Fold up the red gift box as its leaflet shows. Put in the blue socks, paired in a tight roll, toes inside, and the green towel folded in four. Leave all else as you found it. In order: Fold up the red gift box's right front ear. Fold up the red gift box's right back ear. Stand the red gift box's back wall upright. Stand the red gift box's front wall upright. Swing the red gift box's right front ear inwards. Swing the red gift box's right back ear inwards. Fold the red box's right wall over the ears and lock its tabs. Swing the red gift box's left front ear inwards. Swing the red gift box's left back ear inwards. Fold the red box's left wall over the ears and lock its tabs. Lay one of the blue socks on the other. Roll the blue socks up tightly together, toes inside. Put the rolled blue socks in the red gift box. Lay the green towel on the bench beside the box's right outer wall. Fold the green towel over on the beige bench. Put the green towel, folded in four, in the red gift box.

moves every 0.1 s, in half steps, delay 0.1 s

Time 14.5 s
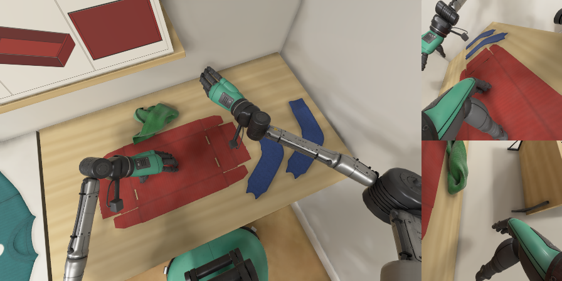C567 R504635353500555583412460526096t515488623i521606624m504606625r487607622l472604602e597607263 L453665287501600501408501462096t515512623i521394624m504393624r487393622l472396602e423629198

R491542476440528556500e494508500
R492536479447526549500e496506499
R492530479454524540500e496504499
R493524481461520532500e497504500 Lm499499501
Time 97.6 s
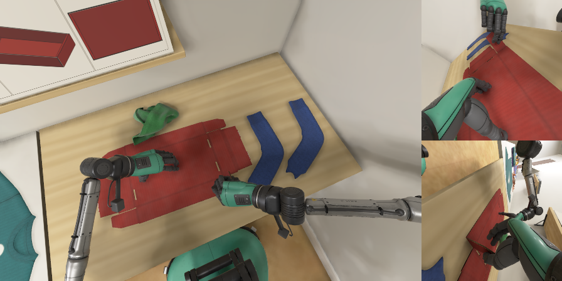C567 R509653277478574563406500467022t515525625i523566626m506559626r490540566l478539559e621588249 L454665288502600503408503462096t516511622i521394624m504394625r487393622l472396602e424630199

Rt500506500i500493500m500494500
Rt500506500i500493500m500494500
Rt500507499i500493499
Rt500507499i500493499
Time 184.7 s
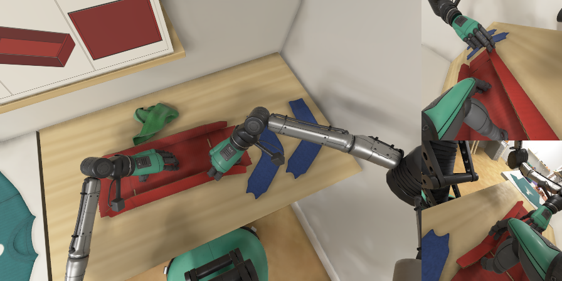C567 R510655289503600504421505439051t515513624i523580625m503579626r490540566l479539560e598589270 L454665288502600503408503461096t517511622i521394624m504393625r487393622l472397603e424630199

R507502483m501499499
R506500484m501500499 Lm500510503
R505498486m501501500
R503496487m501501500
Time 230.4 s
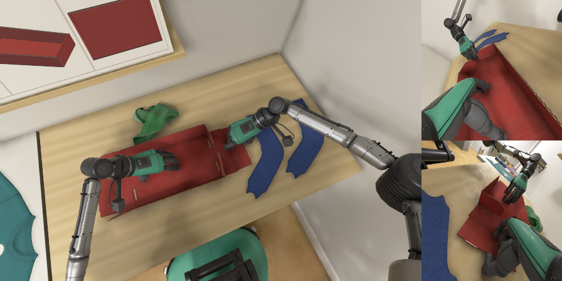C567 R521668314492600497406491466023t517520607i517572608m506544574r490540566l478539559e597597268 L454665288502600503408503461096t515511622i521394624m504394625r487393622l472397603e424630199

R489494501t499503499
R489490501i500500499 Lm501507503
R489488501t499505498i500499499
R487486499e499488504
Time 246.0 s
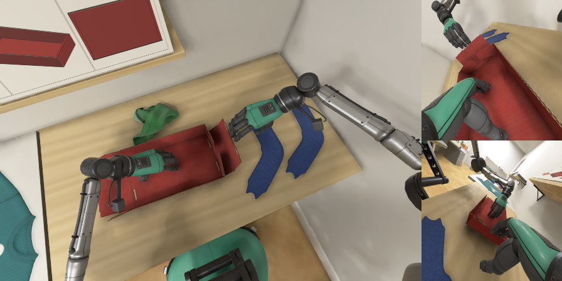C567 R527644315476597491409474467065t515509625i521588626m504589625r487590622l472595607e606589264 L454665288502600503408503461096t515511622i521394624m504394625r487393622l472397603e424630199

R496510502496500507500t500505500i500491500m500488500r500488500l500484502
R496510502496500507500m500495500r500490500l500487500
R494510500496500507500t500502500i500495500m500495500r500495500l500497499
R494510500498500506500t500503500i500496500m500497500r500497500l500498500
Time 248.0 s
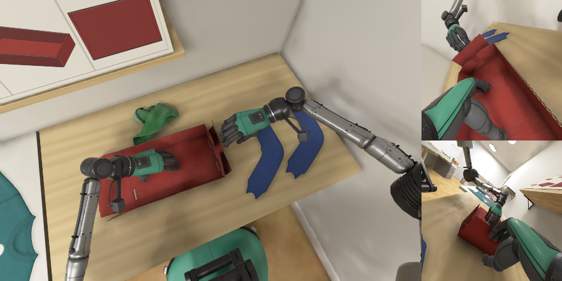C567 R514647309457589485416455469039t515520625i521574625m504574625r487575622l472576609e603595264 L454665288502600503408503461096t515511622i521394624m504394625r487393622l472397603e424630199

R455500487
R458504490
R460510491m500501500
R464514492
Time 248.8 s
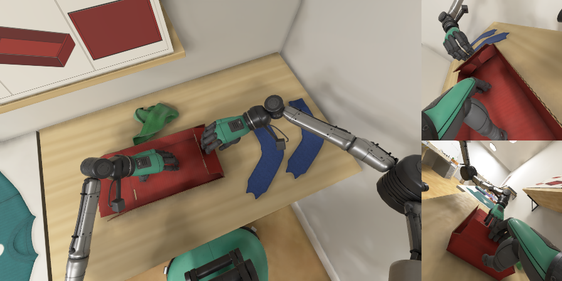C567 R500649304457589485416454469038t515520625i521572625m504573625r487575622l472576609e598597267 L454665288502600503408503461096t515511622i521394624m504394625r487393622l472397603e424630199

R481522497
R486520498i500504501
R490522499i500506501
hold
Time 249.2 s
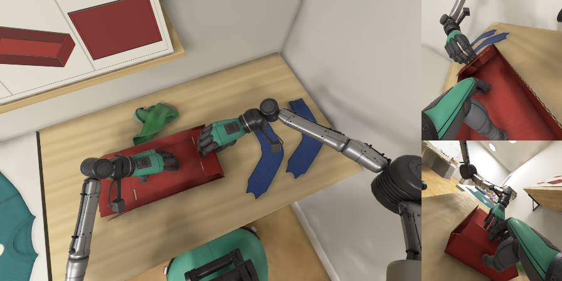C567 R498651303456589485417454470037t515520625i521569625m504574625r487575622l472576609e596599267 L454665288502600503408503461096t515511622i521394624m503394625r487393622l472397603e424630199

Ri500508502
Ri500509502 Lm502509502
Ri500510502
Ri500510501
hold
R494516500i500507501m499500501
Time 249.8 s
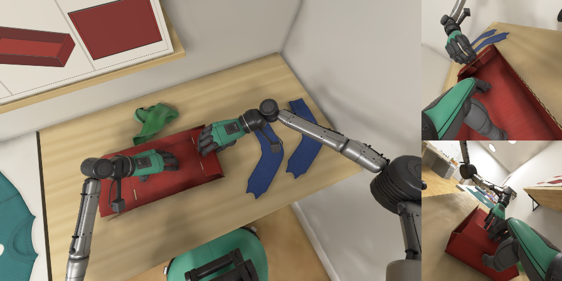C567 R498651303456588484417453470039t515520625i521574626m505574625r487575622l472576609e596599267 L454665288502600503408503461096t515511622i521394624m504394625r487393622l472397603e424630199

Rt500502500i500500499m499502502r500499500l500499500
Rt500509499i500494499m500501501r500497500l500497500 Lm502508503
Ri500493499 Lt499497501
hold
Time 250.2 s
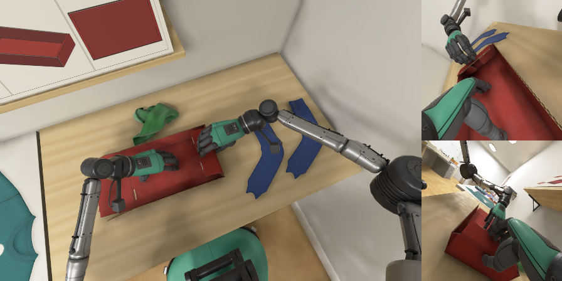C567 R497651303456589485417453469041t515520625i521578625m504574624r487573622l472575609e596599267 L454665288502600503408503461096t515511622i521394624m504394625r487393622l472397603e424630199

Rr500499500
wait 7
Lt499497500m501507503
hold
hold
hold
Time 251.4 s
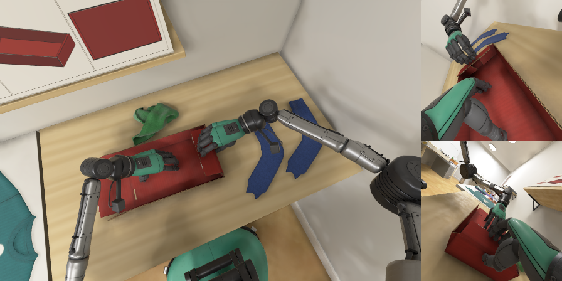C567 R498651303456589485417454470040t515521625i521577626m504574624r487571622l472574609e596599267 L454665288502600503408503461096t515511622i521394624m504394625r487393622l472397603e424630199

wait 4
Lm501507502
hold
R494518500501498493500
R496522502503500487500
R496524502503500484500
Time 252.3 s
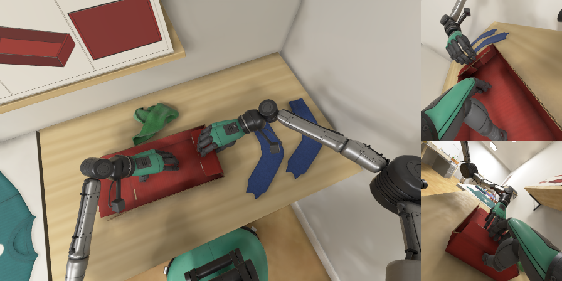C567 R498652303458590485416455469039t515521624i521577626m504575624r487571622l472574609e596599267 L454665288502600503408503461096t515511622i521394624m504394625r487393622l472397603e424630199

R496524502505500483500
R494526500505498483500
R494528500504498480500
R494528500504500480500
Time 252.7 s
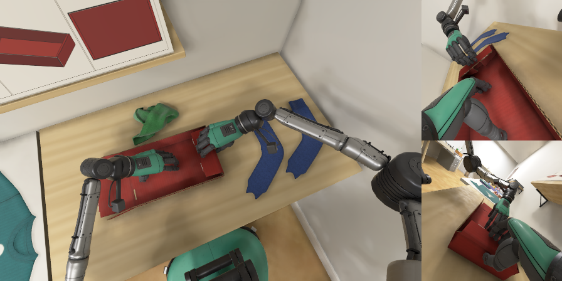C567 R498653303467594489412465468038t515523624i521577626m505576624r487571622l472574609e595597269 L454665288502600503408503461096t515511622i521394624m504393625r487393622l472397603e424630199

R496528502504500480500 Lm502507502
R497532503506500481500 Lt500497500
R497536503506500481500
R500536503505500483500t501507499i499496500m499499502r500499500l500499500
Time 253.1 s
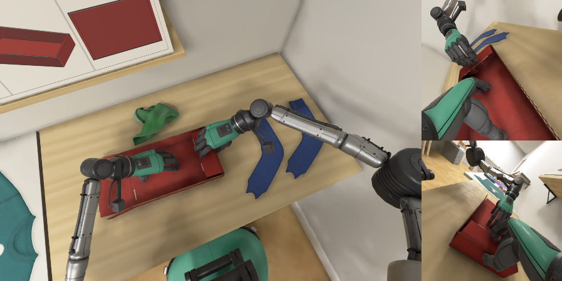C567 R498653303476597493409475467039t515522625i522576625m505575623r487571622l472574609e594595270 L454665288501600503408503461096t514511622i521394624m503393625r487393622l472397603e424630199

Rt501509498i499495500 Lt501497501m503508503
Rt501510498m499498501
Rt501511498i500494500
Rt501512497m500498501 Lt501497501
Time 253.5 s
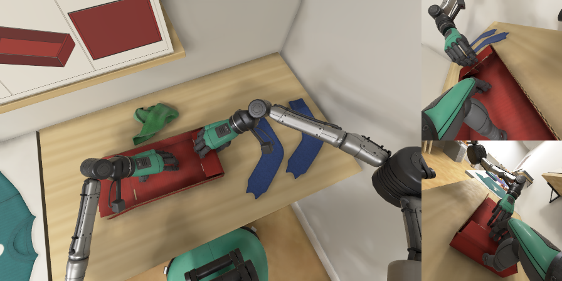C567 R497653303478597493409477466038t515522624i521576625m504574623r488570622l472573609e593594271 L454665288502600504408503461096t515511622i521394624m504393625r487393622l472397603e424630199

Rt501513497i500493500
Rt501514497i500492500m500497501
Rt501515496 Lm503508502
Rt501516496i499491499
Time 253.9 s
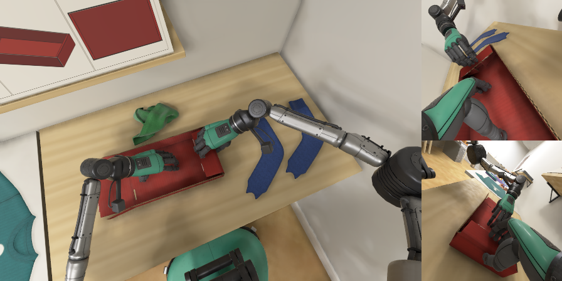C567 R497653303478597493409477466038t515523624i521576625m505574623r488570622l472573609e593594271 L454665288502600504408503461096t515511622i521394624m504393625r487393622l472397603e424630199

Rt501517496i499490499m500496501
Rt501518496i499489499 Lt501497500
Rt502519495m500495501
Rt502520494i499488498 Lt502497501
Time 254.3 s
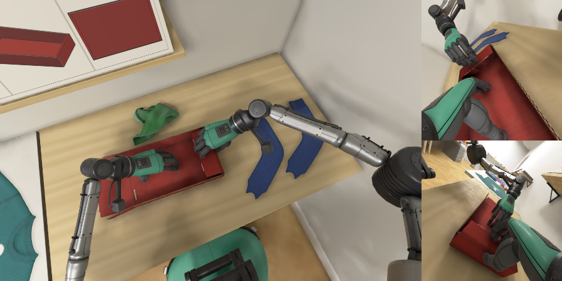C567 R498653303478597493409477466037t515523624i521576625m505574623r488570622l472573609e594594271 L454665288502600503408503461096t515511622i521394624m504393625r487393622l472397603e424630199

Rt502522494i499487498m500494500l500499500
Lt502497501
Rt502524493i500486498
hold
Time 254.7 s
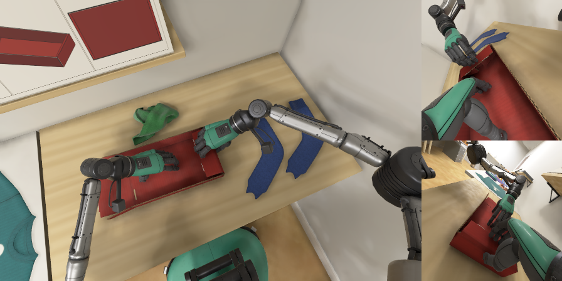C567 R498653303478597493409477466036t515524624i521576625m504574623r488570622l472572609e594594270 L454665288502600503408503461096t515511622i521394624m504394625r487393622l472397603e424630199

R500538503t502526492i499485497m500493500
hold
Rt502528491i499484497
hold
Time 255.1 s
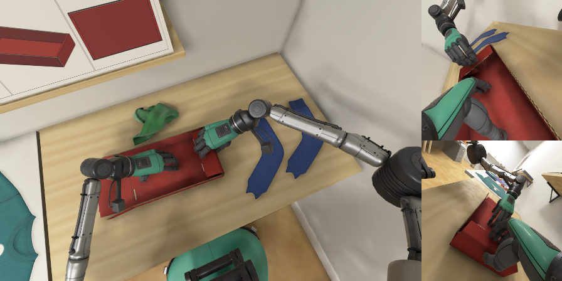C567 R498653303478597494409477466036t515524624i521575625m505574623r488570622l472572609e594594271 L454665288501600503408503461096t515511622i521394624m504393625r487393622l472397603e424630199

Rt503530490i500483497m500492500
hold
Rt503531489i500482497
Rt503532488m500491499
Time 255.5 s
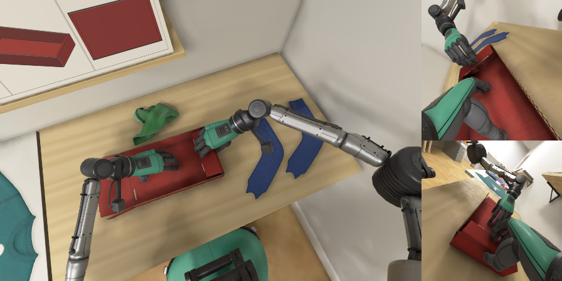C567 R498653303478597494409477466035t515524624i521575625m505574623r488570622l472572609e594594271 L454665288501600503408503461096t515511622i521394624m504393625r487393622l472397603e424630199

Lm502509503
hold
hold
hold
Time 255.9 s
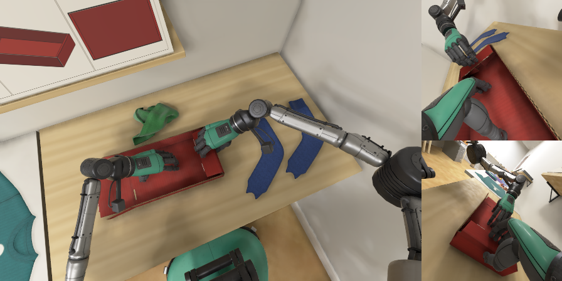C567 R498653303478597494409477467034t515525624i521575625m505574623r488570622l472572609e594594270 L454665288502600504408503461096t515511622i521394624m504394625r487393622l472397603e424630199

hold
Rt503530489i499484496 Lt502497501
Rt502520494i499492498m500498500 Lm502508503
Rt502515495i499494498m499500500 Lm502507503
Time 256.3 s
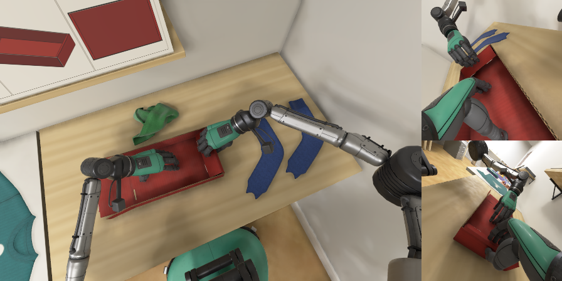C567 R500655304481598495408480467018t516534621i521566624m505568623r488570622l472572609e594594270 L454665288502600504408503461096t516512622i521394624m504395625r487393622l472397603e424630199

Rt501514496i500495498
Rt501511498i500498500m500501501 Lm502506503
Rt501509498i500499500m500502501 Lm502506502
Rt501510498 Lm501506502
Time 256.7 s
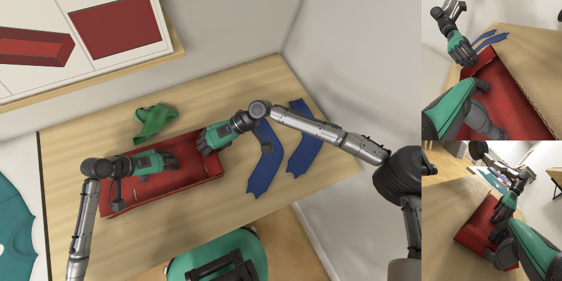C567 R499655304482598495408481466021t515531622i521566624m504568624r488570622l472572609e594594271 L454665288502600504408503461096t516511622i521394624m505395626r487393622l472397603e424630199

Rt501510498 Lm501506502
Lt501497500
Rt501513497i500499500 Lm501505502
Rt502516496i500498500m500499500
Lt500497501
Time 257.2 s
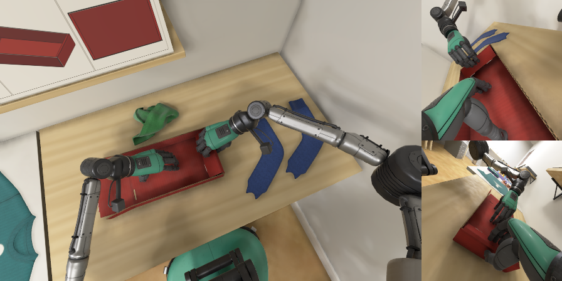C567 R499656304482598495408481466023t515529622i521565624m504569624r488570622l472572609e593594271 L454665288502600503408503461096t516511622i521394624m504394625r487393622l472397603e424630199

hold
Rt501514496
Rt501513497i500499500m500501500 Lm501505502
Rt501512497
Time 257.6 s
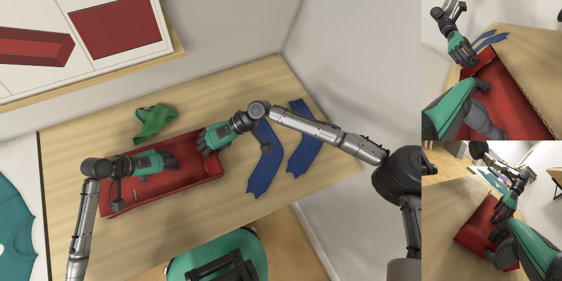C567 R499656304482598495408481466022t515530622i521566624m504569624r488570622l472572609e593594271 L454665288502600503408503461096t515511622i521394624m504394625r487393622l472397603e424630199

Rt501511497
Lm501504502
Rt501512497
Rt501514497
hold
hold
Lm501504502
hold
Rt501513497
Rt501512497 Lm501503502
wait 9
Lt500497501m501502502
hold
hold
hold
hold
hold
hold
hold
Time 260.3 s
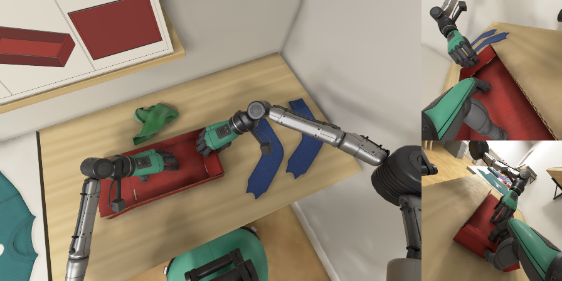C567 R499656304482598495408481466023t515530623i521565624m504569624r488570622l472572609e593594271 L454665288502600503408503461096t515510623i521394624m504394625r487393622l472397603e424630199

hold
hold
Lm501501502
hold
hold
hold
hold
Lt499498500
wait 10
Lm501501501
hold
hold
Lt500498501
Lm501501502
hold
hold
hold
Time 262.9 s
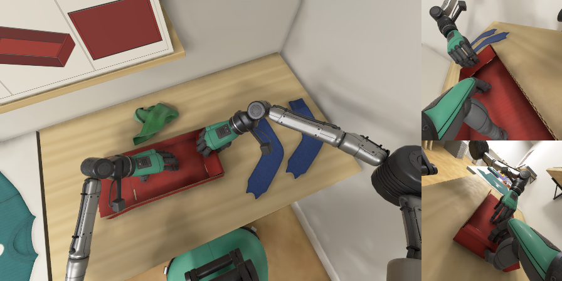C567 R499656304482598495408481466023t515530623i521566624m504569624r488570622l472572609e593594271 L454665288501600503408503461096t515510623i521394624m504394625r487393622l472397603e424630199

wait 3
Lt500497500
Lm501500502
Lt500497501
hold
hold
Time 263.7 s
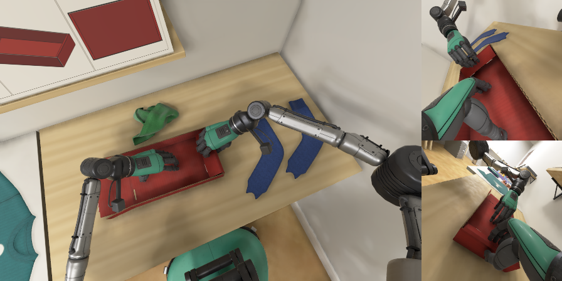C567 R499656304482598495408481466023t515529623i521565624m504569624r488570622l472572609e593594271 L454665288501600503408503461096t515510623i521394624m504394625r487393622l472397603e424630199

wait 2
Lt500497500
Lt500498500
hold
Lt500497501
hold
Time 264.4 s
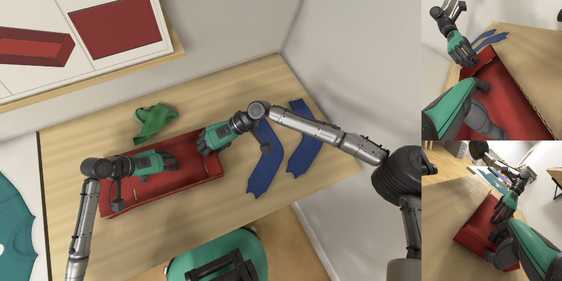C567 R499656304482598495408481466023t515530623i521565624m504569624r488570622l472572609e593594271 L454665288502600503408503461096t515510623i521394624m504394625r487393622l472397603e424630199

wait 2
R491516498497500497500
R491518498500500494500t502521493i500495498m500498499
R493520499501498490500t503526490i500492498m500496499
R493522499502498489500t503529489i500489497m500493499r500498500l500499500e488492508 Lt500498500
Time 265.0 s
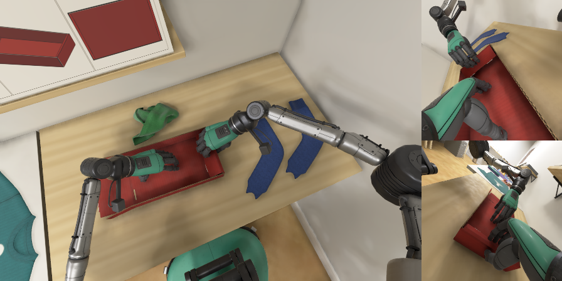C567 R499656304484599495407484467021t515531622i521565623m504568623r488570622l472572609e593594271 L454665288502600503408503461096t515510623i521394624m504394625r487393622l472397603e424630199

R493522499503498487500r500496500l500497500
R491524498503500487500
R491526498503500487500t503523491
R491526498503498487500
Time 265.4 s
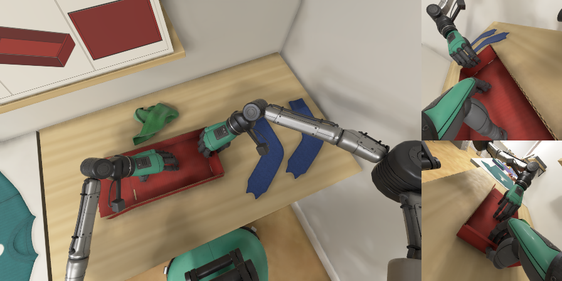C567 R500658304493600499406493467012t515537620i521563623m504564623r488567622l472569609e592591272 L454665288502600503408503461096t515510623i521394624m504394625r487393622l472397603e424630199

R493526499502498489500
R493528499499498492500
R496528499 Lm502500502
R496528499498500496500
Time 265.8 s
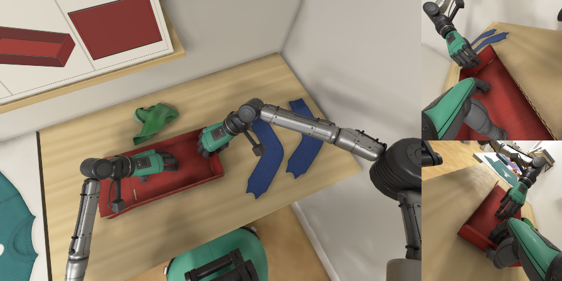C567 R500658304499600501406499466012t516536621i521563623m504564623r488566622l472569609e590590273 L454665288501600503408503461096t515510623i521394624m504393625r487393622l472397603e424630199

hold
Lt501498500
Lm502501501
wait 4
Lt502498501
Lm502502502
hold
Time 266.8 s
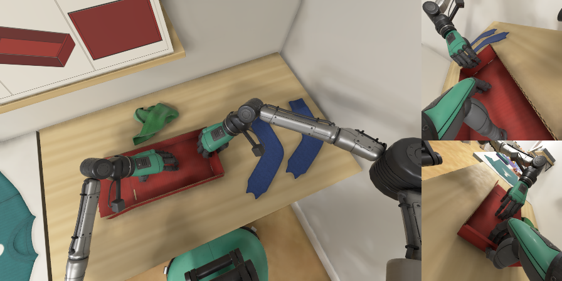C567 R500658304499600501406499466012t516536621i521563623m504564623r488566622l472569609e590590273 L454665288501600503408503461096t515510622i521394624m504393625r487393622l472397603e424630199

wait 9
Lm502502501
hold
hold
hold
Lm502502502
hold
hold
hold
hold
hold
Lm502503503
hold
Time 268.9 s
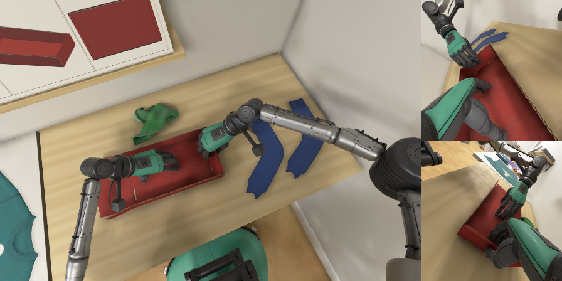C567 R500658304499600501406499466012t516536621i521563623m504564623r488566622l472569609e590590273 L454665288501600503408502461096t515510623i521394624m504393625r487393622l472397603e424630199

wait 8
Lm501502501
hold
hold
hold
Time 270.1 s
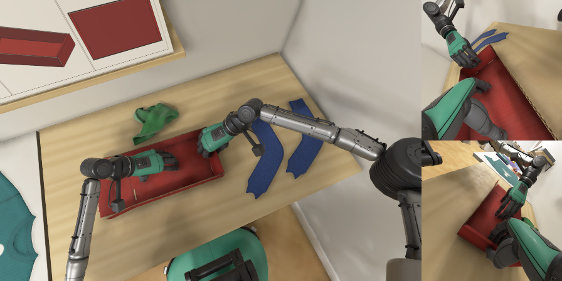C567 R500658304499600501406499466012t516536621i521563623m504564623r488566622l472569609e590590273 L454665288501600503408503461096t515510623i521394624m504393625r487393622l472397603e424630199

hold
hold
hold
Lm502503502
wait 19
Lm502503503
hold
hold
Lm502503502
hold
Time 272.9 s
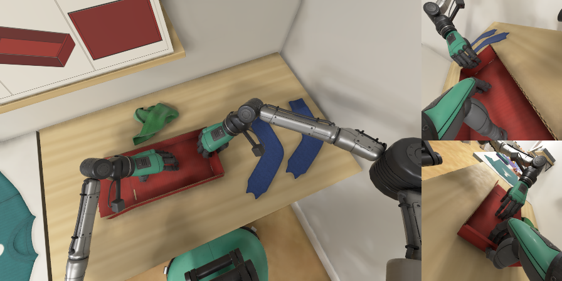C567 R500658304499600501406499466012t516536621i521563623m504564623r488566622l472569609e590590273 L454665288502600504408503461096t515510623i521394624m504394626r487393622l472397603e424630199

hold
hold
hold
Lm502503501
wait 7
Lm501503502
hold
hold
hold
R497522500
R497514500t503525489i499490497m500497499
R496508502t503526488i499489497 Lm502503502
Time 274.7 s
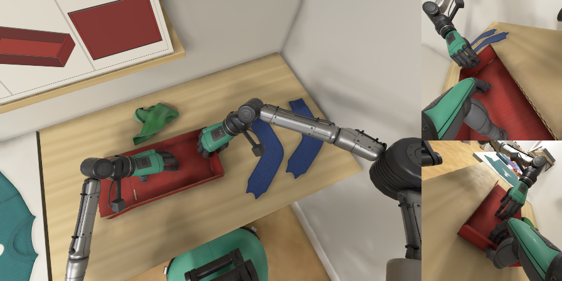C567 R500658304499600501406499466012t516536621i521563623m504564623r488566622l472569609e590590273 L454665288501600503408503461096t515510623i521394624m504394625r487393622l472397603e424630199

R496502502
R496502502t504529487i500485495m501493498r500499500l500498500
Ri500484495r500496500l500495500 Lm501503502
Rm500492498
